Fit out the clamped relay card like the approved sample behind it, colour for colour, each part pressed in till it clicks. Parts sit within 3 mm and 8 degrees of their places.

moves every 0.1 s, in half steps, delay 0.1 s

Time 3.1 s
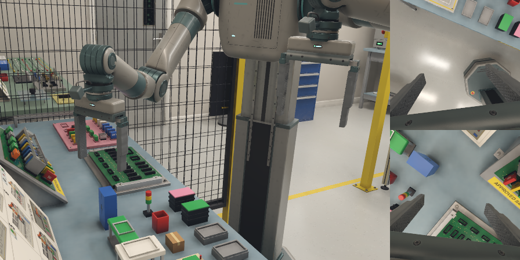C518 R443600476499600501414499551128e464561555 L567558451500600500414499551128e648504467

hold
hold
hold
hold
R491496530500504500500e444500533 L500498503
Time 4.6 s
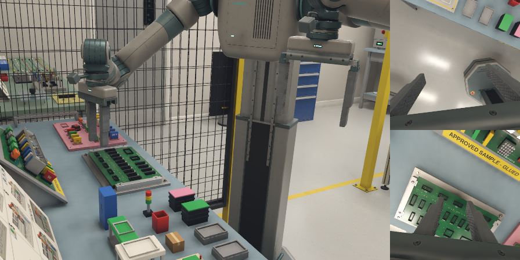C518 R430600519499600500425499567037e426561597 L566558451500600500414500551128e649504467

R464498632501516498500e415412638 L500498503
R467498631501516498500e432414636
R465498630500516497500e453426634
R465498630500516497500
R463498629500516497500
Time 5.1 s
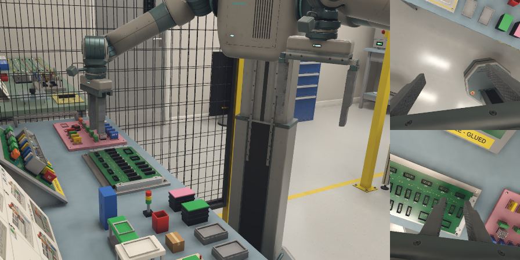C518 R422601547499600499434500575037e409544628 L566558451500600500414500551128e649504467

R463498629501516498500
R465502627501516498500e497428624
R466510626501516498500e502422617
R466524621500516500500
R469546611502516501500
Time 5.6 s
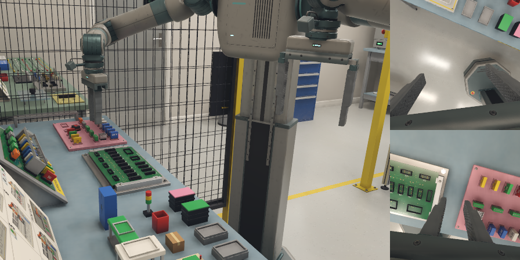C518 R414602574500600499443500582037e407529657 L566557451500600500414500551128e648504467

R474562594500514500500
R484568567500512500500
R491562540500510500500
R497540518
hold
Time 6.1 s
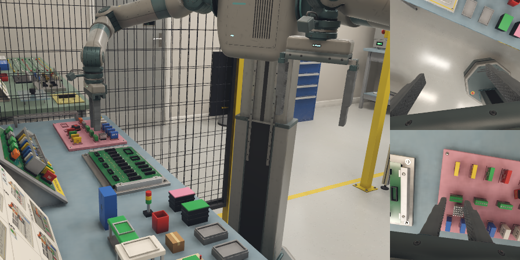C518 R409616591500600500452500588037e409518670 L566557451500600500414500551128e648504467

hold
hold
hold
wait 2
R503496502
hold
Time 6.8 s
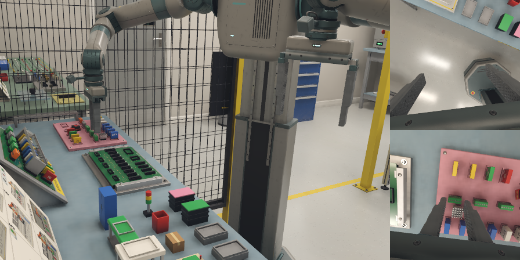C518 R409616591500600500452500588037e409518671 L566557451500600500414500551128e648504467

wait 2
R502498501
hold
R500506500
R498522499500498500500
R500534497
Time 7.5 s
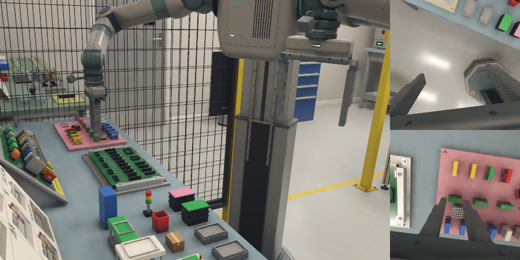C518 R409616591500600500452500588037e409518671 L566557451500600500414500551128e648504467

R501536498
R502528501
R502518501500500500500
R502510501
hold
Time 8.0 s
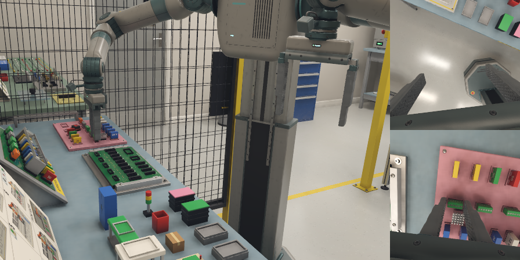C518 R409623591500600500451500587037e410523670 L566557451500600500414500551128e648504467

hold
hold
R502498501500500500463
hold
hold
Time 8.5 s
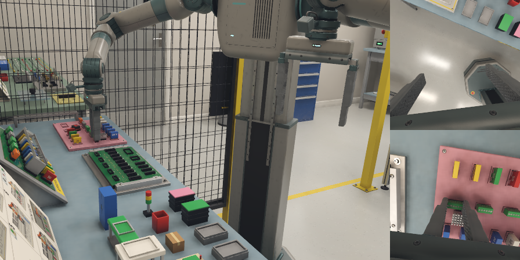C518 R409624591500600500451500587030e410524669 L566557451500600500414500551128e648504467

hold
R502482501
R502458501
R506434482
R516424450
R527434416
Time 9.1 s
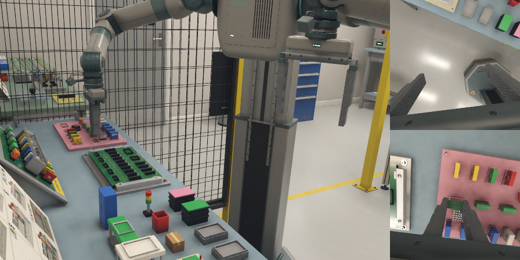C518 R409616589500600500451500587030e409520670 L566557452500600500414500551128e648504467

R534454391
R536476378
R537490374
R537500374
R536506378
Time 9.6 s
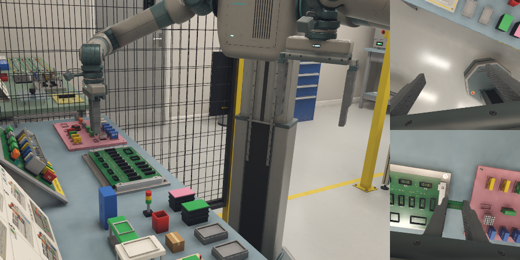C518 R416609565501600500451500587030e409537652 L566558451500600500414500551128e648504467

R530518401
R520534438
R510538473
R504526495
hold
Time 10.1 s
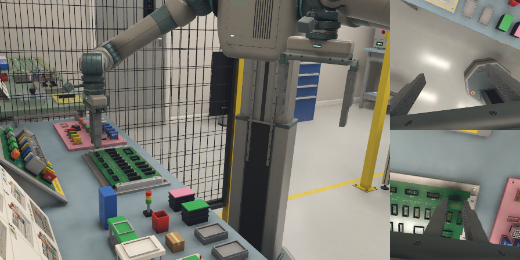C518 R421615548500600501451500587030e413550633 L566558451500600500414500551128e648504467

hold
hold
hold
R500504500
R500508500
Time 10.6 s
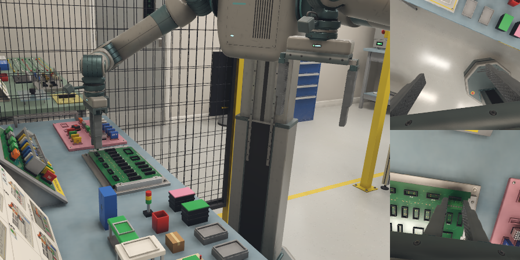C518 R421615548500600500451500587030e414551633 L566558451500600500414500551128e648504467

R502512501
R502512501
R502510501
R502510501
R500514503
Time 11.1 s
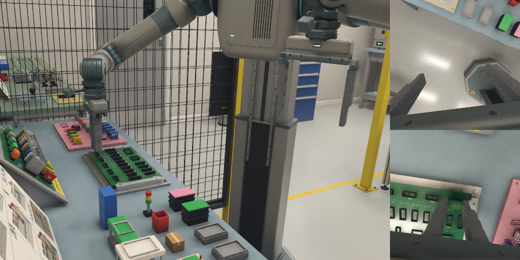C518 R420618548500600500451500587030e414552633 L566558451500600500414500551128e648504467

R502520504
R503528507
R501532508
R503530510
R501526508
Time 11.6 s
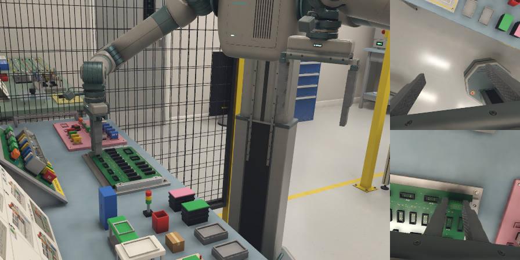C518 R421621548500600499451500587030e415552633 L566557451500600500414500551128e648504467

R501510506
R502494501
R502492501
R502490501
hold
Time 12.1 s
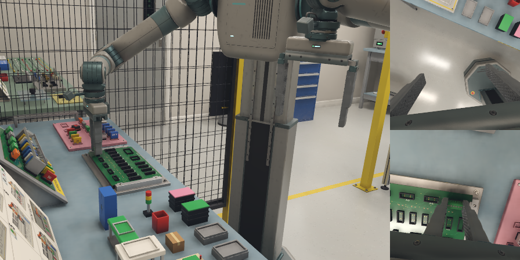C518 R421621548500600500451500587030e415553633 L565558451500600500414500551128e648504467

hold
hold
R502498501
hold
hold
hold
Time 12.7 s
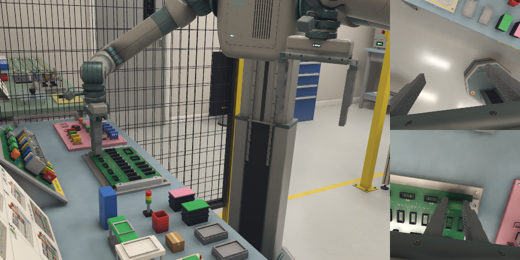C518 R421621548500600500451500587030e415553633 L566557451500600500414500551128e649504467

R502498501500500500500
hold
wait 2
R502498501500500500510
R502498501500500500508
hold
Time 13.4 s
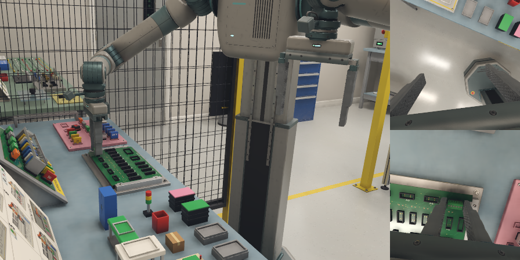C518 R421621548500600500451500587040e415553633 L566557451500600500414500551128e648504467

R499482509500504500500
R494456518500512500500
R485444538500522500500
R477454560500534500500
R469472581500542500500
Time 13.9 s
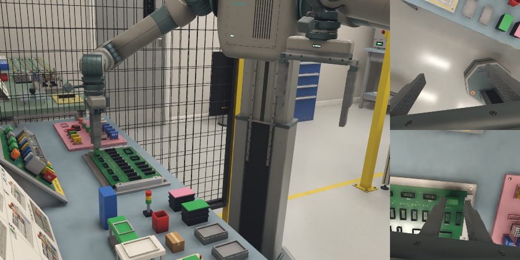C518 R419614551500600500459500591038e414550635 L566558451500600500414500551128e649504467

R466486589500546500484
R464492590500546500500
R466496589500546500500
R466498589500546500500
R464498590501546498500
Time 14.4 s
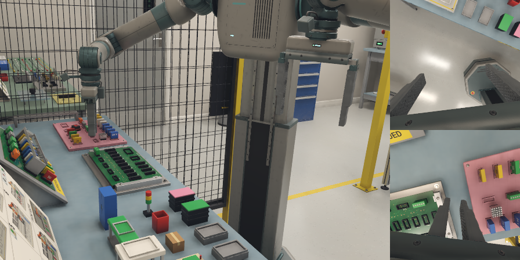C518 R411612570500600500492500600022e412541654 L566557451500600500414500551128e648504467

R464498590501546498500
R464498590500546500500
R466500591500546500500
R466498591500548500500
R464498590500548500500
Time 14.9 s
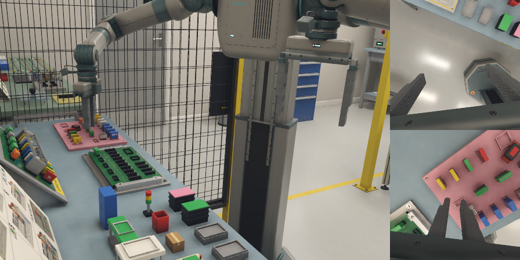C518 R403612589500600500527500596022e411525670 L566557452500600500414500551128e648504467

R466496589500546500500
R466498589500546500500
R466498589500546500500
R466496589500546500500
R466496589500546500500
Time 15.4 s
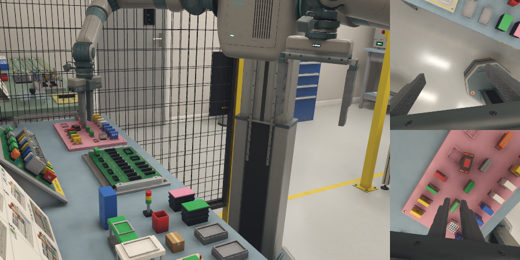C518 R395612609500600500559500581022e407494675 L566557452500600500414500551128e648504467

R466496589500546500500
R466500591500546500500
R467508583500544500500
R474520570500540500500
R483522547502528501500
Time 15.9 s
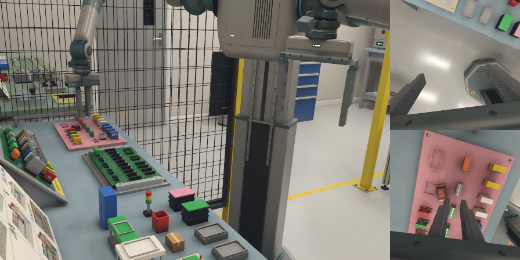C518 R388613627500600499583500556022e406473669 L566557451500600500414500551128e648504467

hold
hold
hold
R503498502500500500500
R503498502
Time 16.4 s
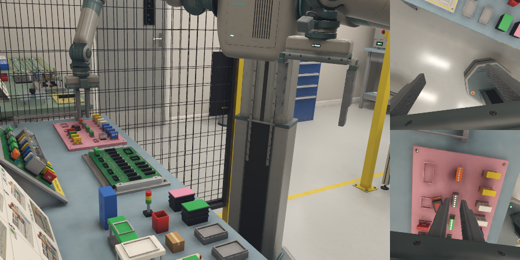C518 R386615631500600500587500549022e406474670 L566557451500600500414500551128e648504467

R502502501
R503518500
R503536500500498500500
R503540500
R503534500
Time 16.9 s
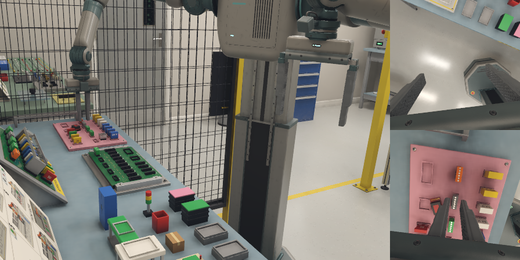C518 R386619631500600500587500549022e406478671 L566557451500600500414500551128e648504467

R502520501
R503510500
hold
hold
hold
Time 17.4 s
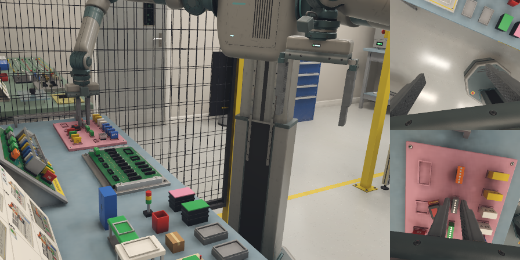C518 R386623631500600500587500549022e406484673 L566557452500600500414500551128e648504467

R502498501500500500478
hold
hold
hold
R503492502
R504468501
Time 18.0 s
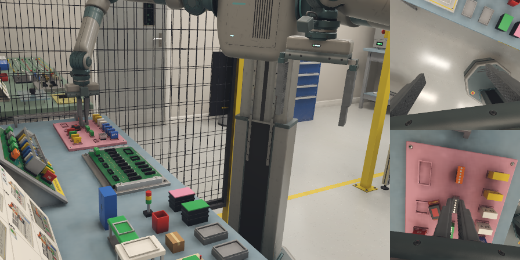C518 R386624631500600500587500549011e406485673 L566557452500600500414500551128e648504467

R506440492
R517422463
R533426430
R549448402
R552470387
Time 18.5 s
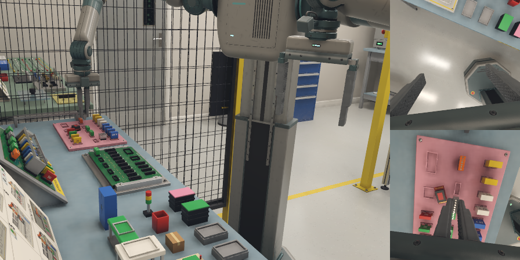C518 R389611624500600500587500549011e406474670 L566557451500600500414500551128e648504467

R550488390
R544494398
R542496404
R543496403
R547498398
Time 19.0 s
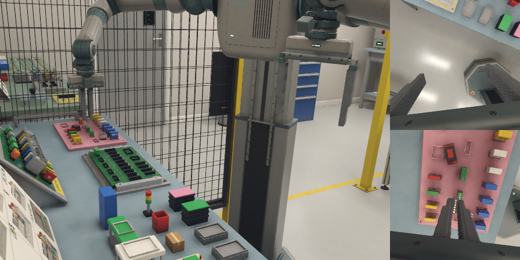C518 R399609601501600500587499549011e408498675 L566557452500600500414500551128e648504467

R551500389
R552500380
R556498375
R556496375
R555496377
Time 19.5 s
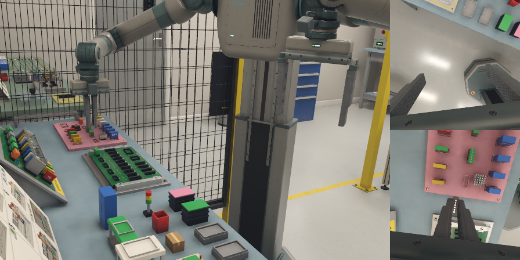C518 R410609576500600500587500549011e413537663 L566558451500600500414500551128e648504467

R556498378
R556498378497502500500
R555502379
R553510383
R547524394e527540384
